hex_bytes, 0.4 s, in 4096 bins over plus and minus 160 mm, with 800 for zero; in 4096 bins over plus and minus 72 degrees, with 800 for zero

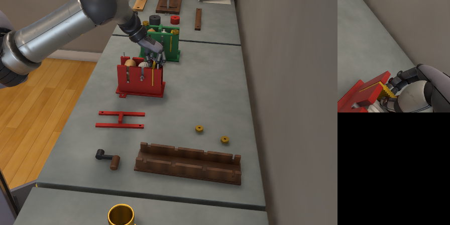R -28 609 1003, 1 100 -1, 99 -1 -13, 11, tips 13 27 105, 20 51 106, 5 51 105, -9 36 47. Base. Camera 1515, 2 64 77, 100 -4 0

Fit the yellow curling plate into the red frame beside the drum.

800800800800800800C6D7FF7F17FF80080F7FF80080F7FF8007F8851800800800
